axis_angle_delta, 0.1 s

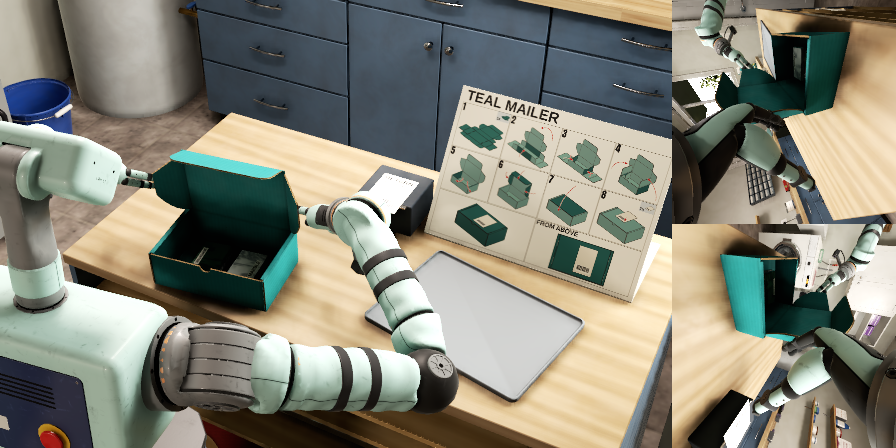R 559 -204 149, 76 0 -65, 0 100 1, 78, tips 13 -7 104, 18 82 106, 4 85 105. L 563 208 151, 76 -2 -65, 2 100 -1, 80, tips 13 7 104, 18 -85 105, 4 -86 105. Base. Camera -663 -680 1178, 73 28 -62, 34 -94 -2

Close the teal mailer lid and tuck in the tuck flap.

right position: -1.4 1.0 -0.6; rotation: -0.20 0.04 0.98 2.2; gripper: 8.0; thumb: 0.0 0.0 0.0; index: 0.0 0.3 -0.2; middle: 0.1 0.5 -0.1
left position: -1.4 -0.8 -0.6; rotation: 0.28 0.00 -0.96 1.9; gripper: 8.1; thumb: 0.0 0.0 0.0; middle: 0.0 -0.3 -0.1
base: 0.0 0.0 0.0
